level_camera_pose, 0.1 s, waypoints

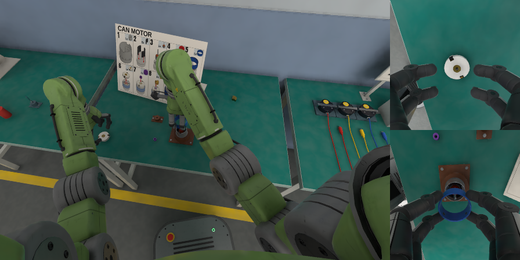R -53 569 395, 1 100 0, 17 0 99, 32, tips 19 -24 146, 18 24 146, -18 24 146, -18 -24 146. L -390 649 382, 0 100 0, 27 0 96, 47, tips 19 32 131, 18 -32 130, -18 -32 130, -18 31 131. Base. Camera 689, 0 85 53, 100 0 0
R487642349501600500517500599032t500500500i500500500m500500500r500500500 L402662346500600500527500596047t500500500i500500500m500500500r500500500 B500500500

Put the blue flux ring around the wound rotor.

R486646349500600500517500599017t500509498i500487496m500487496r500513496 L403662346501600500527499596047t499500500 B500501500
